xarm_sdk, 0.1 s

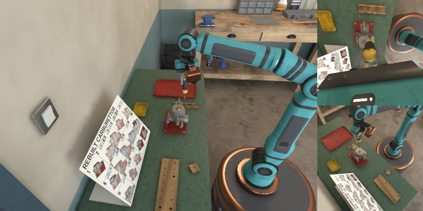R 573 34 285, 0 0 -100, -86 -52 0, 31. Camera 338 846 871, 33 -67 -66, -91 -41 -4
arm.set_servo_cartesian([573.0, 33.6, 285.4, -179.8, -0.1, -59.0])
arm.set_gripper_position(239)

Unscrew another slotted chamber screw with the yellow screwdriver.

arm.set_servo_cartesian([572.4, 32.9, 285.3, -179.8, 0.0, -25.5])
arm.set_gripper_position(167)
